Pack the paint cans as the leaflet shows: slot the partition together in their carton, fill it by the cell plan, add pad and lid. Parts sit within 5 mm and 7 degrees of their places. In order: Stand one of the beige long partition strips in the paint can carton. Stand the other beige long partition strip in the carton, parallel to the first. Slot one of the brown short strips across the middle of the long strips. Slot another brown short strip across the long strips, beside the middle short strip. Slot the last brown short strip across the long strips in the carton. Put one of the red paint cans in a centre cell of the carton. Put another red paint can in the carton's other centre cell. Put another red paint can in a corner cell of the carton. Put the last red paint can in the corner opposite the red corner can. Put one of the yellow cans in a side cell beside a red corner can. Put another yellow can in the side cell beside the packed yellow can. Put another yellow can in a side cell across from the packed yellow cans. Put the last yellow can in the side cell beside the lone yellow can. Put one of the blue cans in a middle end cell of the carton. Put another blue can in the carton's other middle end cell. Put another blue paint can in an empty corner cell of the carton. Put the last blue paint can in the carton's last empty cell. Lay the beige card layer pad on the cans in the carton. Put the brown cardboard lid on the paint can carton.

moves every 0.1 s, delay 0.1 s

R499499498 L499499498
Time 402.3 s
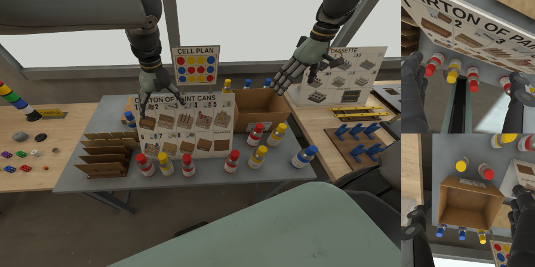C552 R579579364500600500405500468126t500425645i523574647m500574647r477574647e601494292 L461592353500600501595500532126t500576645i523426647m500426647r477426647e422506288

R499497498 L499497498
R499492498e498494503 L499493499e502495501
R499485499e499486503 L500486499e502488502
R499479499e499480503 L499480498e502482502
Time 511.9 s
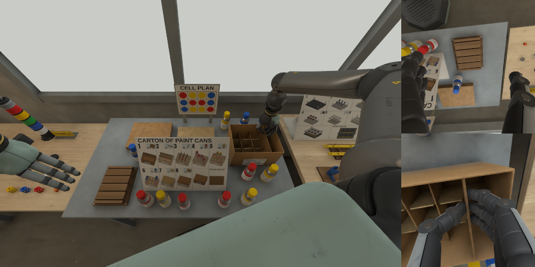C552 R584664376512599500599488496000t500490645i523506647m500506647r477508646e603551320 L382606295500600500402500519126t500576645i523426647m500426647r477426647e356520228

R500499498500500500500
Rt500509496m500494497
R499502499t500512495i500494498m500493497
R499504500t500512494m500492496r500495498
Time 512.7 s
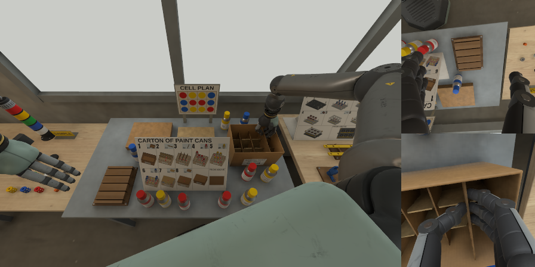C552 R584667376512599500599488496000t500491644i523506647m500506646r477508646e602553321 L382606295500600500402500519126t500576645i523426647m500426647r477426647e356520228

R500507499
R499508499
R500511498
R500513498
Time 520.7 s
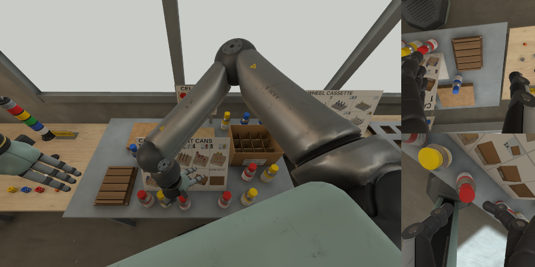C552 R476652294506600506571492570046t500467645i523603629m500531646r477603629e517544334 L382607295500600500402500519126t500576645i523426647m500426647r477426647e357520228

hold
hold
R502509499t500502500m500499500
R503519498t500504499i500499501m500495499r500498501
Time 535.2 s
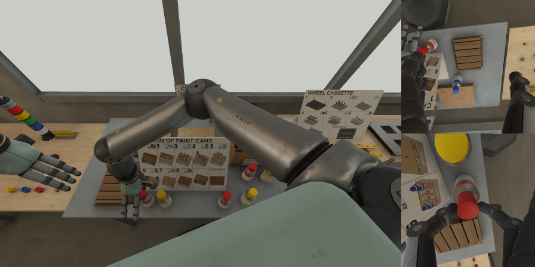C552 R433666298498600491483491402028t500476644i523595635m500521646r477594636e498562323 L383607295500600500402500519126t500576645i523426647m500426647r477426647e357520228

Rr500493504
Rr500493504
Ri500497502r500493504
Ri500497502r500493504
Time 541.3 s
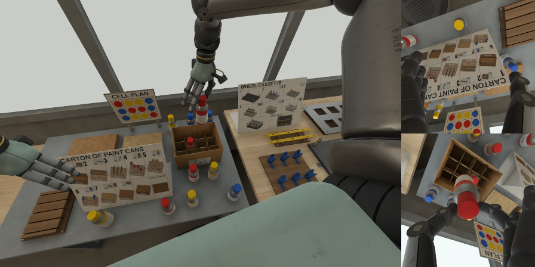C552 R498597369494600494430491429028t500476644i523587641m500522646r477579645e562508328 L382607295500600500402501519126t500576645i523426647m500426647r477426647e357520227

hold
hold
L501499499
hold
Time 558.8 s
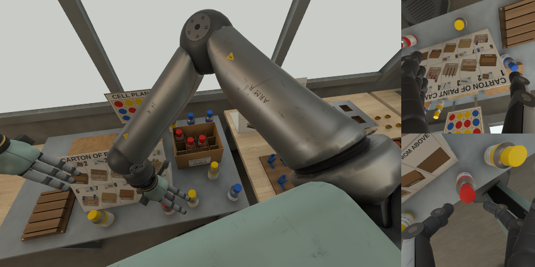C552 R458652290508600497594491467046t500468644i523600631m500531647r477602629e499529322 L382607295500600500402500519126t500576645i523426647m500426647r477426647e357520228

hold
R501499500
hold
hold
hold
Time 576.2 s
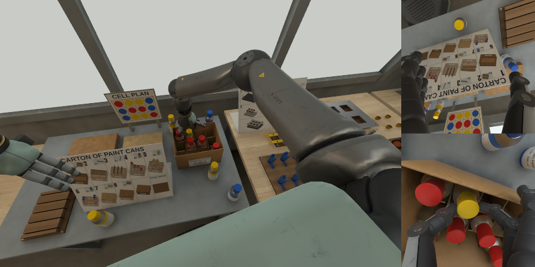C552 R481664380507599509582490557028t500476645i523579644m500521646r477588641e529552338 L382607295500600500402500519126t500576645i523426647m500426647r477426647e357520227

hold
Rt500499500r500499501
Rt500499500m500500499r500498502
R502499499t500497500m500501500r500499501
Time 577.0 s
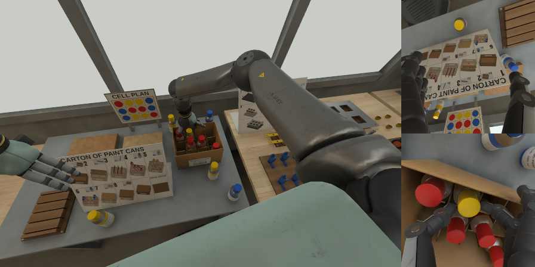C552 R481664380507599509582490557036t500472645i523579644m500526646r477587642e529552338 L382607295500600500402500519126t500576645i523426647m500426647r477426647e357520227

Rt500501500m500499500
Ri500511495m500501500r500509494
R501497499t500498500i500515492m500502500r500508495
R501486499t500495500i500516490m500505500r500514490
R502474498i500512492r500509493
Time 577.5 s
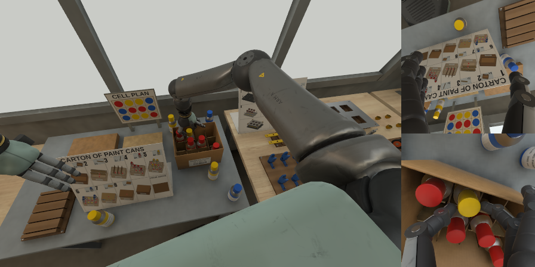C552 R481664380507599509582490557036t500473645i523587641m500526646r477588641e529552338 L382607295500600500402500519126t500576645i523426647m500426647r477426647e357520227

R506468493500503500500i500510492r500506496
R511470485499506500500i500507494r500504497
R520481471499511500500m500501500
R528492458499516500500i500502498r500505496
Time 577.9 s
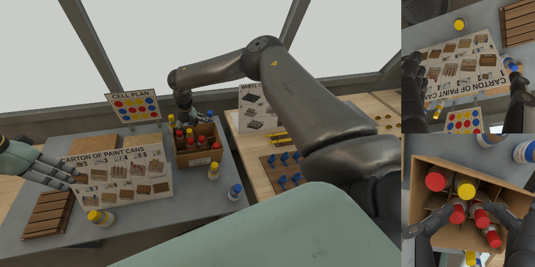C552 R483652377507599508584490553044t500468645i523599633m500530646r477595636e535544339 L382607295500600500402500519126t500576645i523426647m500426647r477426647e357520227

R532498453499519500500i500502498r500505496
R534500450498521500500i500505496
R533501449498522500500r500504497
R533501450498522500500
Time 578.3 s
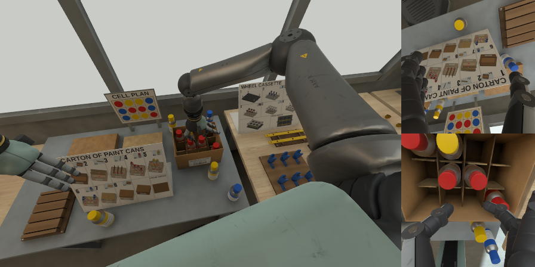C552 R495650357508600505595491529045t500468645i523597634m500531646r477600632e552542340 L382607295500600500402500519126t500576645i523426647m500426647r477426647e357520227

R532501451498520500500e530503497
R531501453498518500500i500502498e527502496
R525501462499513500500
R518501473499508500500
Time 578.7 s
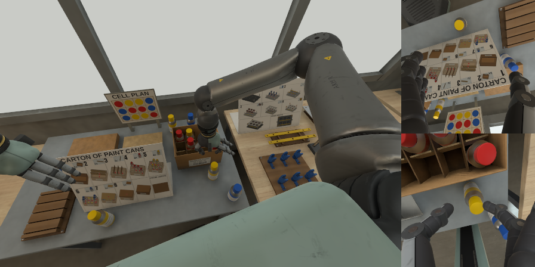C552 R508651336509600501600491499045t500468645i523601630m500531646r477602629e566544338 L382607295500600500402500519126t500576645i523426647m500426647r477426647e357520228

R510500486i500502498
Ri500503497
hold
hold
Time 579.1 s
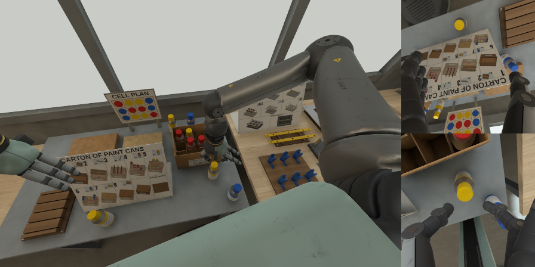C552 R513651329509600499599491492045t500468645i523601631m500531646r477603629e570544337 L382606295500600500402500519126t500576645i523426647m500426647r477426647e356520228

R500509499t500501500i500502498m500499500
R500519498t500503499i500501499m500495499r500499501
R500524498t500501500i500502498m500499500r500500499
R500523500t500503500i500502498m500496500r500499501
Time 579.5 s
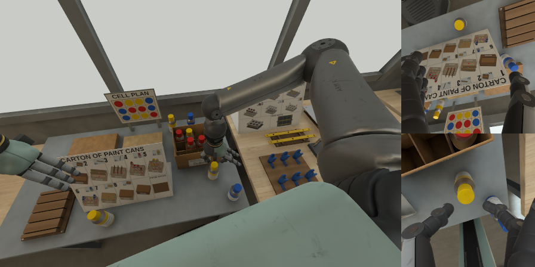C552 R513655329509600499599491492044t500469645i523600631m500530646r477602629e569547338 L382606295500600500402500519126t500576645i523426647m500426647r477426647e357520228

R500520500t500499501i500504496m500501501r500501499
R500516499
R501509499i500504496m500502500
hold
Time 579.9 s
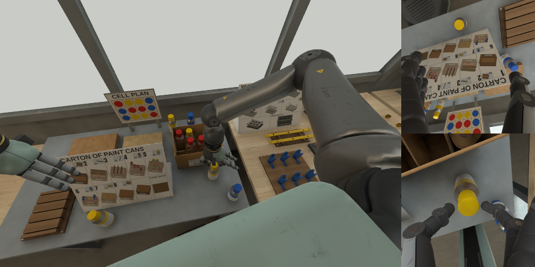C552 R512664329509600499599491493042t500469645i523600632m500528647r477603629e567553338 L382606295500600500402500519126t500576645i523426647m500426647r477426647e357520228

hold
Rt500502500i500503497m500498500
Rt500506500m500494500
Rt500509500m500491500
Rt500511500m500489500
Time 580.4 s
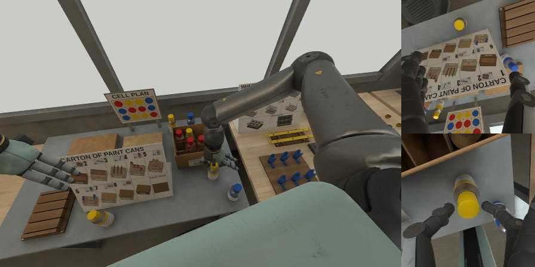C552 R512665329509600499599491492040t500470645i523599632m500528647r477603629e567553338 L382606295500600500402500519126t500576645i523426647m500426647r477426647e357520228

Rt500504499i500503497m500495499r500499501
Rt500506497i500501499m500490496r500495504
Rt500510496i500497502m500482493r500494505
Rt500512496i500495504m500482493r500494505
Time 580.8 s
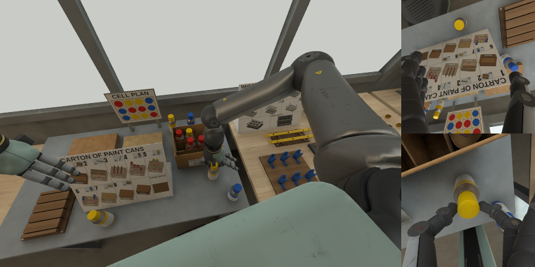C552 R512665329509600499599491492030t500475645i523599633m500523647r477602630e567553338 L382606295500600500402500519126t500576645i523426647m500426647r477426647e357520228

Rt500513496i500494504m500481494r500494505
Ri500496503r500494505
Rt500513496r500493505
Rr500493504
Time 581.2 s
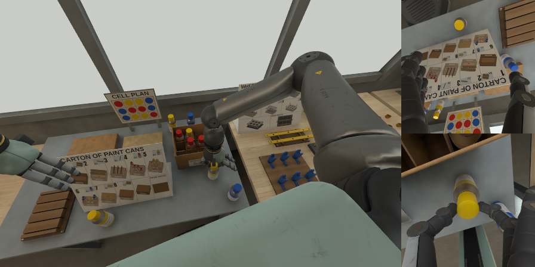C552 R512665329509600499599491492028t500476645i523589640m500521646r477595636e567553338 L382606295500600500402500519126t500576645i523426647m500426647r477426647e357520228

Ri500500499m500482493r500493504
R501497499r500493504
R501484499500501500500r500493504
R501467500500503500500i500502499r500493504
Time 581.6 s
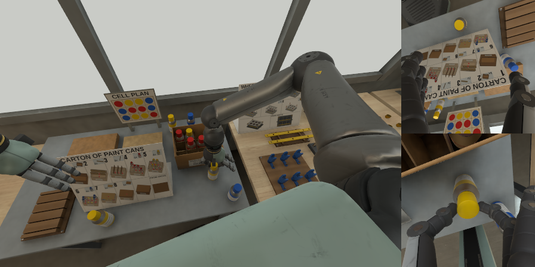C552 R512665329509600499599491492028t500476645i523587641m500521646r477587641e567553338 L382606295500600500402500519126t500576645i523426647m500426647r477426647e357520228

R501450501501505500500e508468497
R501439502501508500500e510455495
R501435506500510500500e509449491
R502436512500511500500e508447487
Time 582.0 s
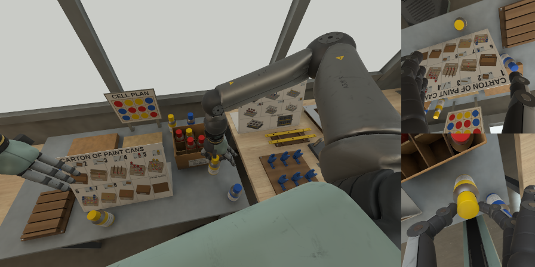C552 R512646330508600499598492485028t500476645i523588641m500521646r477580644e571540336 L382606295500600500402500519126t500576645i523426647m500426647r477426647e356520227

R503442522500511500500e510455485
R504452532500511500500r500498500e506463486
R503474543500511500500e496478493
R498491553501511500500e486492501
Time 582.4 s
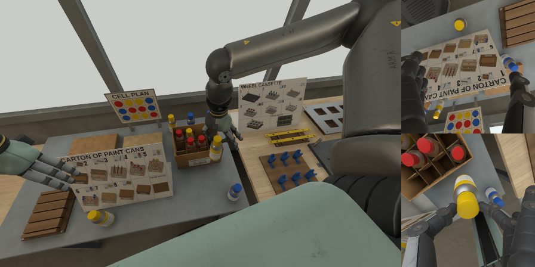C552 R513622339508600498595492468028t500476645i523588640m500521646r477579645e575521331 L382607295500600500402500519126t500576645i523426647m500426647r477426647e357520228

R489503558501511500500e473504509
R478506559501511500500e461508512
R470506554501511500500e451511512
R466506549502509500500e446514510
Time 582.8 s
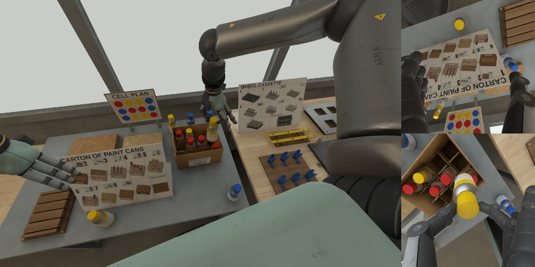C552 R509621363507600498588492453028t500476645i523588640m500521646r477578645e564520333 L382607295500600500402500519126t500576645i523426647m500426647r477426647e356520228

R469504537502506501500e451513507
R477502525501504501500
R489501512
R498500503501501500500
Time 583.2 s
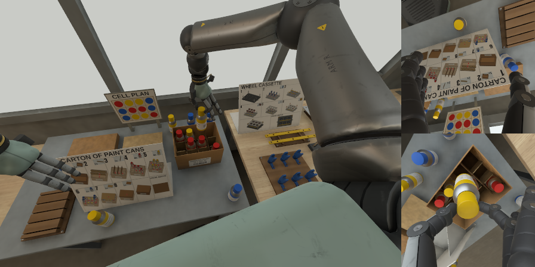C552 R497623381507600498583493444028t500476645i523588640m500521646r477578645e546525336 L382607295500600500402500519126t500576645i523426647m500426647r477426647e357520227

hold
hold
R501499499
hold
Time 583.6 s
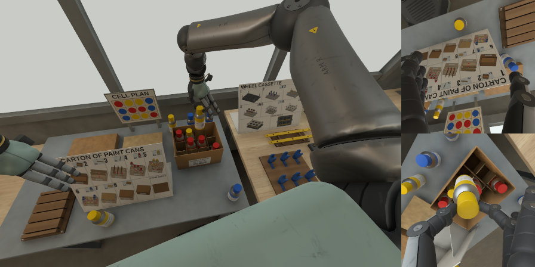C552 R496623382507600498582493443028t500476645i523588640m500521646r477578645e544526336 L382607295500600500402500519126t500576645i523426647m500426647r477426647e356520227

R501505500
R503514502
R504525503
R503534502
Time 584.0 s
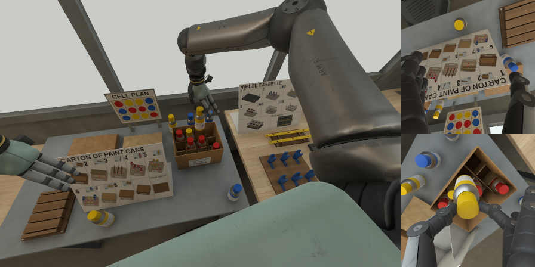C552 R496626383507600498582493443028t500476645i523588640m500521646r477578645e544527337 L382607295500600500402500519126t500576645i523426647m500426647r477426647e357520227

R501539499
R501540498e494531505
R501541498502500500500e495533504
R501541497
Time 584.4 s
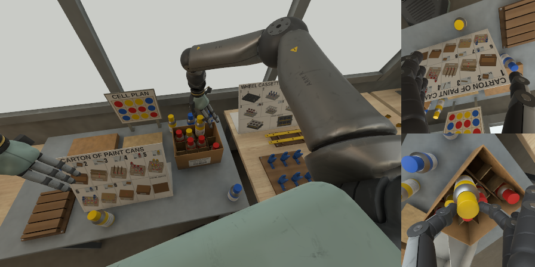C552 R496643383507600498582493443028t500476645i523588640m500521646r477578645e542538339 L382607295500600500402500519126t500576645i523426647m500426647r477426647e357520227

R501537497502500501500
R501532498
R502523499
R501515498
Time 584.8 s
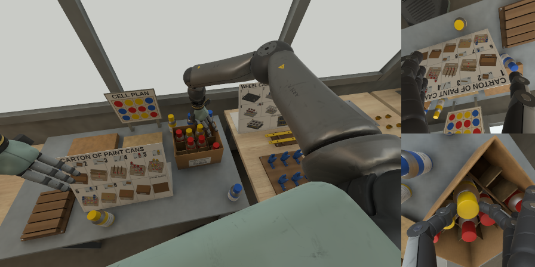C552 R496659383506600500582495443028t500476645i523588640m500521646r477578645e540549339 L382606295500600500402500519126t500576645i523426647m500426647r477426647e357520227

R501508499
R501502499
hold
hold
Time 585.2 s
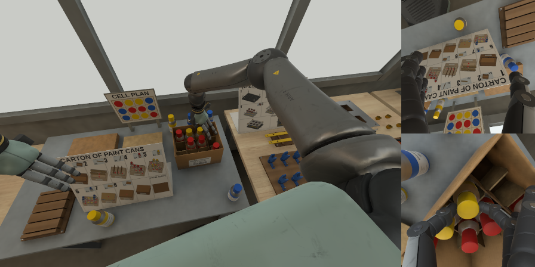C552 R496664383506600501582495443028t500476645i523588640m500521646r477578645e540552339 L382606295500600500402500519126t500576645i523426647m500426647r477426647e357520227

hold
R502500499t500507498m500491497
Rt500500501m500499500
Rt500499500m500501500
Rt500499500
Rt500499500
Rt500498500i500501499m500501500r500502499
Rt500497500i500502499m500503500r500503499
Rt500497500
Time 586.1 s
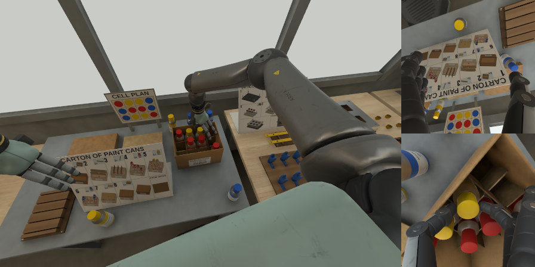C552 R496664383506600501582495443032t500474645i523588641m500524646r477578644e540552340 L382606295500600500402500519126t500576645i523426647m500426647r477426647e357520228

Rt500496500m500502500r500502499
hold
Rt500496500
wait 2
Rt500496500 Li500498499r500498499
Li500491496r500491496
Li500483491r500483491
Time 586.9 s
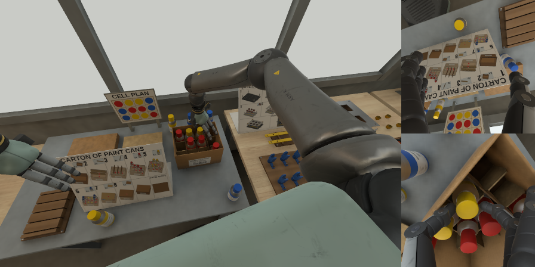C552 R496664383506600501582495443036t500473644i523590639m500526647r477581643e540552340 L382606295500600500402500519126t500576645i523426646m500426647r477426646e357520228

Li500481489r500481489
Li500480487r500480487
Li500485490r500485490
hold
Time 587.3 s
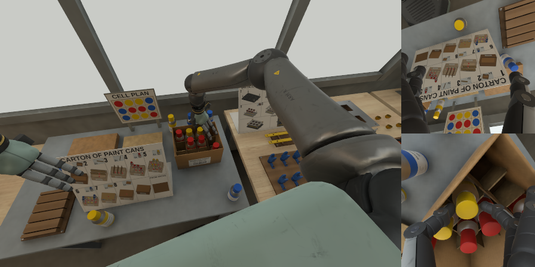C552 R496664383506600501582495443036t500472644i523590639m500526647r477581643e540552340 L382606295500600500402500519126t500576645i523406636m500426647r477406636e357520228

Rt500496501
Li500499499r500499499
R500492500 L504503494t500496500m500504500
R500479501 L508510485500501499500t500493500m500507500
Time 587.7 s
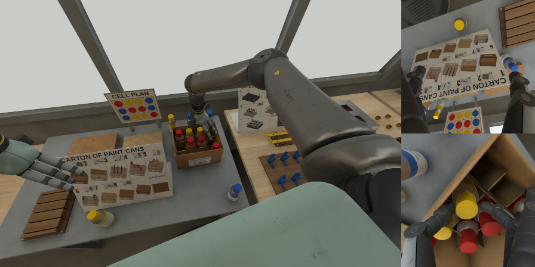C552 R496664383506600501582495443037t500471645i523590639m500526647r477581643e540552340 L382606295500600500402500519126t500576645i523399631m500426647r477399631e357520228

R503464499500506500500 L512522477500503498500t500490500m500510500
R507452494500515500500t500501500i500503498r500505498 L515535472500504498500t500489500m500510500
R515447489500525501500t500503500i500508494r500513493 L515546472500505497500t500490500m500511500e493521492
R525449483500532501500r500516491 L512552478499506497500t500492500m500511500e493525499
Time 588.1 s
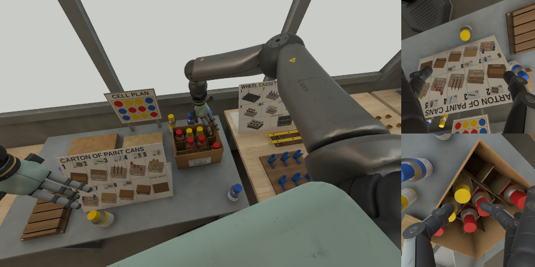C552 R498648381506600500573496432040t500469645i523591638m500526647r477583642e545544340 L387619285503600499403503524109t500565645i523399631m500438647r477399631e354526222

R534456479500537501500r500515490e546478494 L508554486499506497500t500494500m500511500e493533505
R538464476500539501500i500505496r500510492e548477490 L506554491499506497500t500495500m500511500e494535507
R539469474500540501500i500504496r500506495e547476486 L503547494500504498500t500494499m500511500e496528506
R541470472500541501500i500504496r500503497e549480483 L501537496500503499500t500493499m500511500e499523505
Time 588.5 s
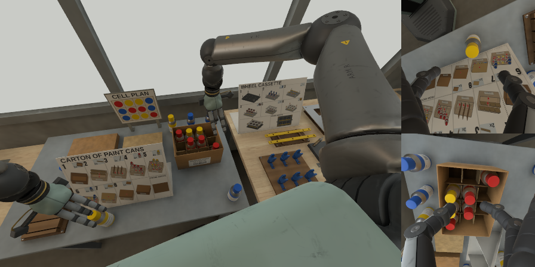C552 R511630372503600499526498403037t500471645i523598633m500526647r477599632e565534337 L390643279507600497406508532089t500557646i523399631m500451647r477399631e351539223

R541471471500540501500i500504496r500504496e547481479 L501521498t500492499m500511500
R542470470500540501500i500503498r500503497e548484475 L502509499t500491500m500512500
R542470471500538501500i500502498r500504496e545485472 L501500500501500500500t500491500m500510500
R542471472500534500500i500504496r500504496e541488471 L501499499t500491500m500505500
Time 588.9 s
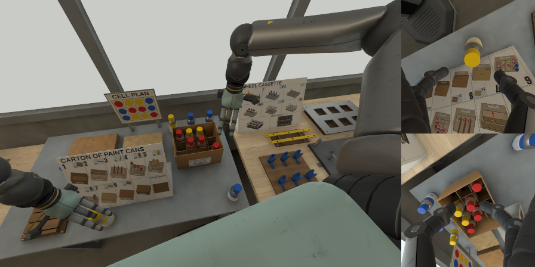C552 R529617360501600499467500406037t500472645i523599632m500526647r477600632e587525327 L390651279508600497406508534068t500549645i523399631m500464647r477399631e351546225

R535475475500527500500i500503497e534492473 Lt500491500m500504500
R526481481500519500500e523493479 Lt500491500
R517488488500511499500e513493486 Lt500490500
R507494495499504499500 Lt500498500m500506499
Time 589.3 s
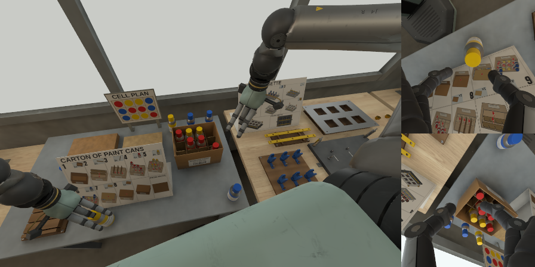C552 R542608351500600500436500423037t500472645i523602629m500526647r477600632e603522315 L389651279508600497406508534054t500540645i523399631m500468647r477399631e350546225

Lt500490498i500501501m500517495r500501501
R500499499500500500500 Lt500498500i500499498m500499500r500499498
Lt500497499m500499500
Lt500499500m500491502
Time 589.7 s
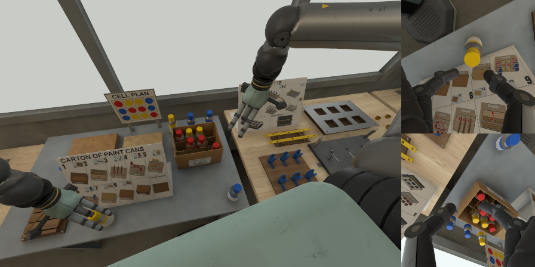C552 R543607350500600500434500425037t500472645i523602629m500526647r477600632e604520313 L390651279508600497406508534039t500533644i523400631m500476645r477400631e350546225

L500504498t500498501i500496496m500497501r500496496
L498513498t500498501i500496496r500496496e500512502
L497521499
L497524499t500499500
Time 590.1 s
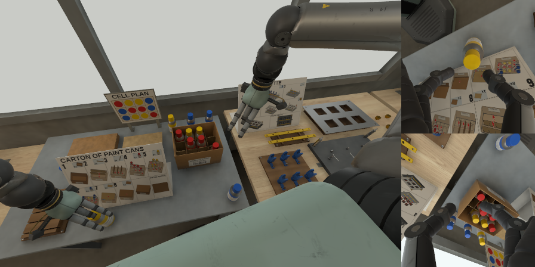C552 R543607350500600500434500425037t500472645i523602629m500526647r477600632e604520313 L389655279508600497406508534043t500532645i523401633m500471647r477401633e350548225

L498522498
L499519498i500496496r500496496e501512503
L500512499e501512502
L501505498
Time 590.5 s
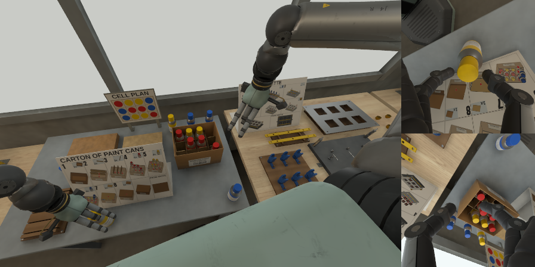C552 R543607350500600500434500425037t500472645i523602629m500526647r477600632e604520313 L388664279508600497406509534043t500531645i523402633m500471647r477402633e350552227

R500500499 Li500496496r500496496
L500500499
Lt500496500m500504500
Lt500493500m500507500
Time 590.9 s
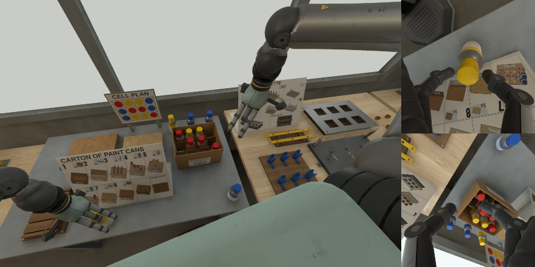C552 R543607350500600500434500425037t500472645i523602629m500526647r477600632e604521313 L388665279508600497406508534043t500531645i523402633m500471647r477402633e350555227

Lt500489500m500510500
Lt500498500m500502500
Lt500495499i500497497m500508498r500497497
Lt500492497i500499500m500515495r500499500
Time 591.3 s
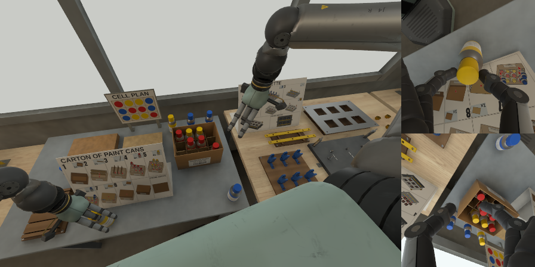C552 R543607350500600500434500425037t500472645i523602629m500526647r477600632e604521313 L388665279508600497406508534031t500525645i523402633m500476647r477402633e350555227

Lt500488496i500503502m500520493r500503502
Li500505504m500518493r500505504
Lt500486496i500506505m500519493r500506505
Li500507505r500507505
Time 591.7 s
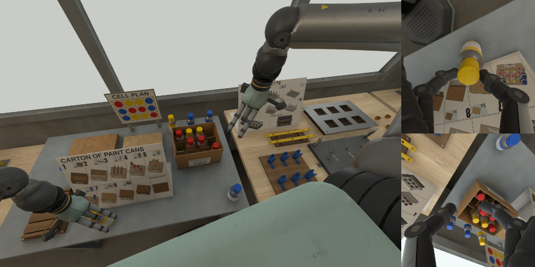C552 R543607350500600500434500425037t500472645i523602629m500526647r477600632e604521313 L388665279508600497406508534028t500524645i523405636m500479646r477405636e350555227

hold
hold
L501483499500498500500i500504502r500504502
L501466500500495500500
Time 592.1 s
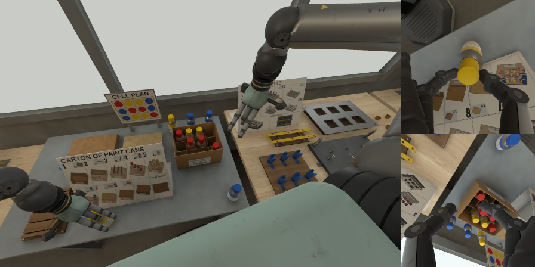C552 R543607350500600500434500425037t500472645i523602629m500526647r477600632e604521313 L388665279508600497406508534027t500524645i523411640m500479646r477411640e350555226

L502449501500489500500i500504502r500504502
L503438502499483500500i500505502r500505502
L505433504499479500500
L508434506499477500500i500505502r500505502e502476499
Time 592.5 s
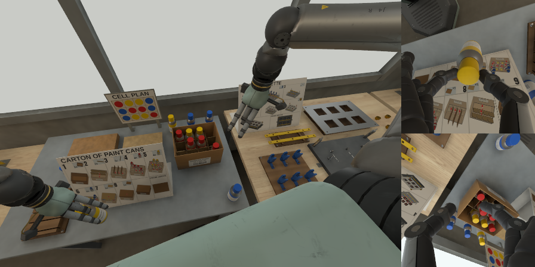C552 R543607350500600500434500425037t500472645i523602629m500526647r477600632e604521313 L389642280509600499401509515027t500524645i523417643m500479646r477417643e350549220

L511435510498475499500i500504502r500504502e504465507
L513436513498475499500e507456511
L518437517499475499500e512449515
L522441519499475500500e515447517
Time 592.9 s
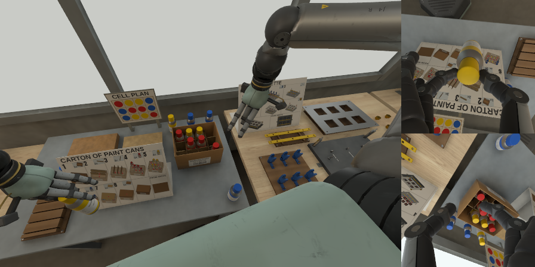C552 R543607350500600500434500425037t500472645i523602629m500526647r477600632e604520313 L394614285510600501403510478027t500524645i523421645m500479646r477421645e351535220

L526444524499477500500e520446522
L528450526499480499500e522455525
L526463524499485499500e519467523
L521475519500490499500e518472518
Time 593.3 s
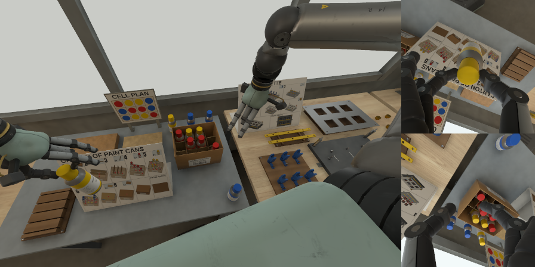C552 R542607350500600500434500425037t500472645i523602629m500526647r477600632e604520313 L405591295510599502415510449027t500524645i523422645m500479646r477422645e359514228

L511487510e512482509
hold
hold
hold
